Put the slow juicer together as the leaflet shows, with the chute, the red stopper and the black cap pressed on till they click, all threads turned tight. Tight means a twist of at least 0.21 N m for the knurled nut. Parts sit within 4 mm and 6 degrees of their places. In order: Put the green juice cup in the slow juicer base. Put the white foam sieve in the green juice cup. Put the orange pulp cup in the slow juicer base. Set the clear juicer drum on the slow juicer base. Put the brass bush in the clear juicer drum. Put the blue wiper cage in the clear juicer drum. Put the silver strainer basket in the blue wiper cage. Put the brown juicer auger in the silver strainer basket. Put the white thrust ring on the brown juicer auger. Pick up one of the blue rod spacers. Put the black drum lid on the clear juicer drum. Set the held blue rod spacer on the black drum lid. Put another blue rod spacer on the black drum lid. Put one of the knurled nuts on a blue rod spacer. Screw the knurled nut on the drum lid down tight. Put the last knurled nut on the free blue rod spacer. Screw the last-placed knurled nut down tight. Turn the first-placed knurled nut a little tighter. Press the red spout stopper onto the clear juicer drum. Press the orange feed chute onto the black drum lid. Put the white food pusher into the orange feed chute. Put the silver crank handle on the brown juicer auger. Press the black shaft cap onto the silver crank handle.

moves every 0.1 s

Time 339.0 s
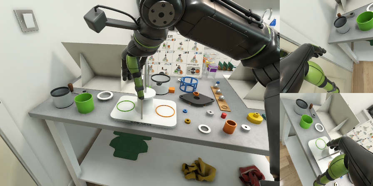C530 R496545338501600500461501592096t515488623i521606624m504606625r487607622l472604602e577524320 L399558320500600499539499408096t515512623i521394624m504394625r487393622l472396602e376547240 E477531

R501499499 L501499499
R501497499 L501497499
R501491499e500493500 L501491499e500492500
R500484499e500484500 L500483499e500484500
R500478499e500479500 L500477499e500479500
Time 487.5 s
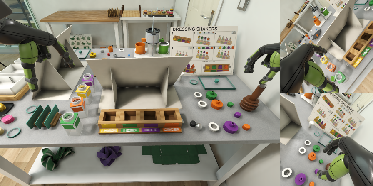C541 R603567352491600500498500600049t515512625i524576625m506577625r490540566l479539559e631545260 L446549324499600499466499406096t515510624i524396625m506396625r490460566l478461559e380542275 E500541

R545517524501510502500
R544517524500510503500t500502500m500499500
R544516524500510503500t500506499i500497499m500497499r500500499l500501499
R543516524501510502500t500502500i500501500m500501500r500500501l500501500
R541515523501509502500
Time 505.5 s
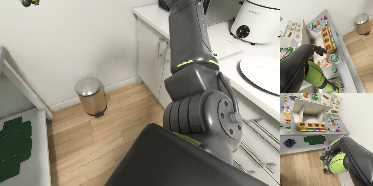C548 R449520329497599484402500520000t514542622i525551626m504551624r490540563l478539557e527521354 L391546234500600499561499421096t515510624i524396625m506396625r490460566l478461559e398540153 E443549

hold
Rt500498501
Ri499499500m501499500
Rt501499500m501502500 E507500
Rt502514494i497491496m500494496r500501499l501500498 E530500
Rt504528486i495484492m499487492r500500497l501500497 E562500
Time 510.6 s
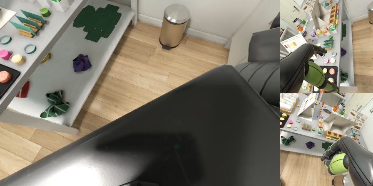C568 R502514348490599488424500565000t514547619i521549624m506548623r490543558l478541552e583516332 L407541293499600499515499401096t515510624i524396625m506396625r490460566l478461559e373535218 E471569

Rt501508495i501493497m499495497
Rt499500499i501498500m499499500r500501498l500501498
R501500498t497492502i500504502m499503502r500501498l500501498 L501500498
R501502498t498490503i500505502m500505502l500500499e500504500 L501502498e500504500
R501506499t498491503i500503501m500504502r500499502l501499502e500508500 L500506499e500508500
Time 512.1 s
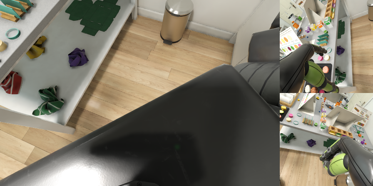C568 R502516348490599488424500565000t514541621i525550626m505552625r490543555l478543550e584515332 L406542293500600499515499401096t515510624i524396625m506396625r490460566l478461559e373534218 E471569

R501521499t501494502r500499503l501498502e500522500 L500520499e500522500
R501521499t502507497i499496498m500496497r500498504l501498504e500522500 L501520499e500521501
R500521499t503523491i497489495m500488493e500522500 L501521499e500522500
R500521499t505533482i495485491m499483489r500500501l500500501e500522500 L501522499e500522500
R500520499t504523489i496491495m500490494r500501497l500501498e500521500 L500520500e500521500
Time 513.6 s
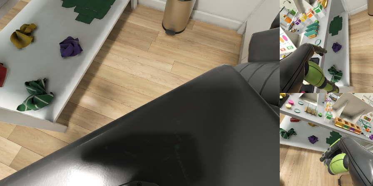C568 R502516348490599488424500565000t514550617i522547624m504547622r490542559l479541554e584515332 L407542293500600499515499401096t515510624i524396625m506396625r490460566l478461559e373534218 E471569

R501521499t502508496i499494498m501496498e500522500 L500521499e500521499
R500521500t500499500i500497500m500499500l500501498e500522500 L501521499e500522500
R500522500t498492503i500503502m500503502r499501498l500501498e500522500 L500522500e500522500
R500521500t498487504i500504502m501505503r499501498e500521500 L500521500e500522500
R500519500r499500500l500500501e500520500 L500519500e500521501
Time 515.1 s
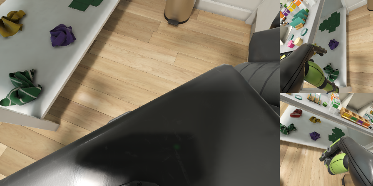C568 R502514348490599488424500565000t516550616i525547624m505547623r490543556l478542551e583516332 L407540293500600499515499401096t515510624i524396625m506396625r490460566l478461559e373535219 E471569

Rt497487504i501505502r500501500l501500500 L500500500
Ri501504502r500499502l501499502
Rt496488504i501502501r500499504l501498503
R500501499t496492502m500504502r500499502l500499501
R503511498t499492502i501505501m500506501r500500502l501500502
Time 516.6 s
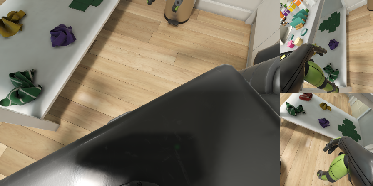C568 R516563341500599486418508557056t515511624i524582625m506583625r490541565l479539559e606540321 L407541293500600499515499401096t515510624i524396625m506396625r490460566l478461559e373535219 E471569

R514551493500497497500
R515551493500497497500
R515551493500497497500
R514551492500497497500
R514551493500497497500
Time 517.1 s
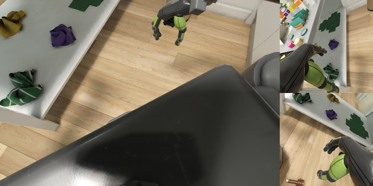C568 R525595336508599486415514552056t515511624i524582625m507583625r490540566l479539560e615545310 L406541293500600499515499401096t515510624i524396625m506396625r490460566l478461559e372535219 E471569

R514551493500497497500
R514551493500497497500e505504490
R514551493500497497500e503504495
R514551493500497497500e500503498
R514550493500497497500e498502502
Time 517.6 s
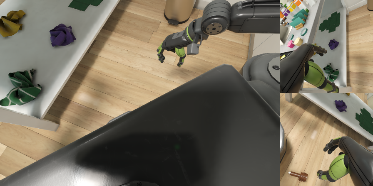C568 R534622332514598487413519546056t515511624i524582625m507583625r490540566l479539560e617546306 L407540293499600499515499401096t515510624i524396625m506396625r490460566l478461559e373534219 E471569

R514551492500497497500
R514551493500498497500
R514551493500498497500
R514551493500497497500e490510516
R514551493500497497500e487512519
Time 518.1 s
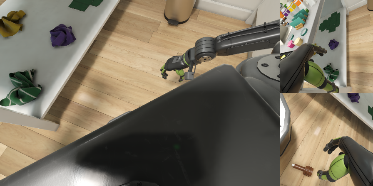C568 R542651327521597487412524541056t515511624i524582625m507583625r490540566l479539560e613551312 L407540293499600499515499401096t515510624i524396625m506396625r490460566l478461559e373535219 E471569

R514551493500497498500e484514520
R514550493501497498500
R515550492500497497500
R514551492500497497500
R513550493500497497500
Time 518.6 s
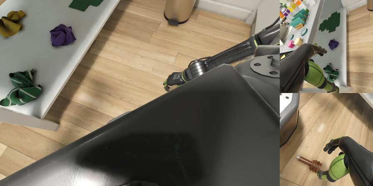C568 R550676324526596488411528537056t515511624i524582625m507583625r490540566l479539560e604562321 L407540293499600499515499401096t515510624i524396625m506396625r490460566l478461559e373535219 E471569

R513548494500497497500
R511539495501498498500
R508529496501499498500
R505516498
R502505499
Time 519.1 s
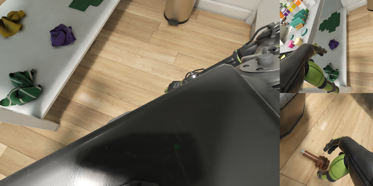C568 R555695321530595489411532533056t515511624i524582625m507583625r490540566l479539560e599576320 L407540293499600499515499401096t515510624i524396625m506396625r490460566l478461559e372535219 E471569

hold
hold
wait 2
R500499501
R499500502
hold
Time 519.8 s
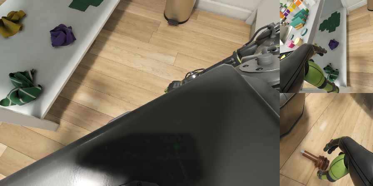C568 R555695321530595489411532534056t515511624i524582625m507583625r490540566l479539560e599576320 L407540293499600499515499401096t515510624i524396625m506396625r490460566l478461559e373535219 E471569

hold
hold
R500512501502499501500t500501500i500499500
R499526501505498501500t501511500i499495500m499495500r500500499l500501499
R499534499506498501500t500504500i500496500r500500501l500501500
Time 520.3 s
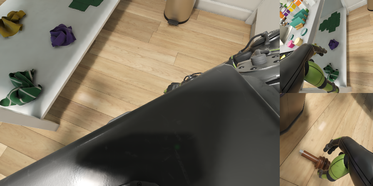C568 R555701322529595493410530533052t515514624i524580625m506582625r490540566l479539559e598581318 L407540293499600499515499401096t515510624i524396625m506396625r490460566l478461559e373535219 E471569

R499536500507497502500t501512499i499494500m500494500r500500499l500500499
R500537500507497502500t500498500i500499500m500499500r500500501l500500501
R500536499507498502500i500501500
R500531499507498501500
R501524499505498501500i500501500
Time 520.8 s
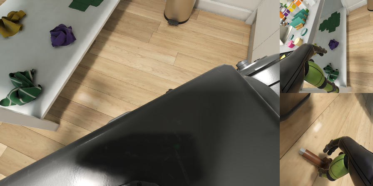C568 R555722322526596506408523532046t515516624i524578625m506578625r490540566l478539560e594600302 L407540293500600499515499401096t515510624i524396625m506396625r490460566l478461559e372535219 E471569

R501513499
R501504499501500500500
hold
hold
R499506500
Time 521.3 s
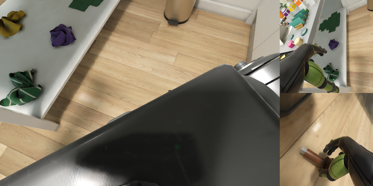C568 R555724322526596508408522532046t515516624i524578625m506578625r490540566l478539560e593604298 L406540293499600499515499401096t515510624i524396625m506396625r490460566l478461559e373535219 E471569

R499512500501500500500
R500515500
R500514500
R500514500501500499500
R500512500
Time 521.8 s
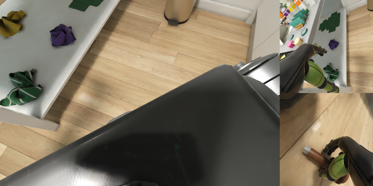C568 R555732321526596509408522532046t515516624i524578625m506578625r490540566l478539560e586611291 L407540293499600499515499401096t515510624i524396625m506396625r490460566l478461559e373535219 E471569

R500507499
hold
hold
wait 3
R501501500
hold
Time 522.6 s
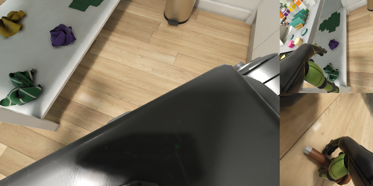C568 R555734321526596510408522532046t515516624i524578625m506578625r490540566l478539560e584613290 L407540293499600499515499401096t515510624i524396625m506396625r490460566l478461559e373535219 E471569

R500500499
hold
hold
Rt500505500i500495500m500496500
hold
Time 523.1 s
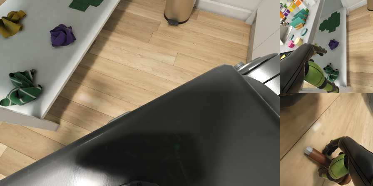C568 R555734321526596509408522532042t515518624i524575625m506576625r490540566l478539560e584613289 L407540293499600499515499401096t515510624i524396625m506396625r490460566l478461559e373535219 E471569

Rt500505500i500495500m500496500
Rt500504500i500495500m500496500
Rt500504500i500495500m500496500
Rt500504500i500495500m500496500
Rt499504500i500495500m500496500
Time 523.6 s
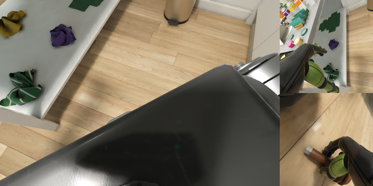C568 R555734321526596509408522532029t516524624i524567625m506570625r490540566l478539560e584613289 L407540293499600499515499401096t515510624i524396625m506396625r490460566l478461559e373535219 E471569

Rt499504500i500495500m500496500
Rt500501500i500495500m500496500
Rt500499500i500500499m500496500
Rm500496500
Ri500501500m500496501
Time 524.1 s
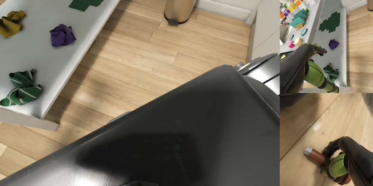C568 R555734321526596509408522532026t515524625i524566625m506565625r490540566l478539560e584613289 L407540293499600499515499401096t515510624i524396625m506396625r490460566l478461559e373535219 E471569

Rt501509498i500496500m500498499r500500499l501500499
Rt502525492i499489497m500491495r500500497l501500498
Rt504538485i497482494m499484492l501500497
Rt504539483i497480492m499482491r500500497
Rm499481491r500500497l501500497
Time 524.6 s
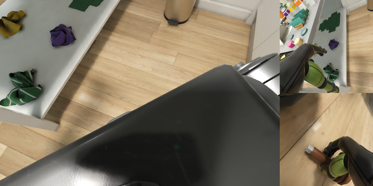C568 R555734321526596509408522532019t515529624i524564625m505564625r490540563l479539557e584613289 L407540293499600499515499401096t515510624i524396625m506396625r490460566l478461559e373535219 E471569

Rt504536484i497480492r500500497
Rr500500497l500500498
Rr500500497l500500498
hold
R500498501r500501497l500501498
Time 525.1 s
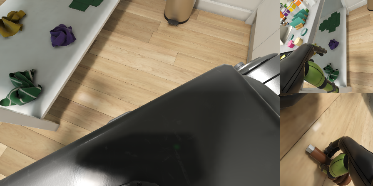C568 R555734321526596509408522532019t515529624i522564625m504563625r490540559l479540553e584613289 L407540293499600499515499401096t515510624i524396625m506396625r490460566l478461559e373535219 E471569

R500490501
R500480501
R500476500t503535484r499501499l500501499
R500475499t502534484i499481493m501480490e519478519
R500476499t503520490m501492497r500501499l500501499e516479519
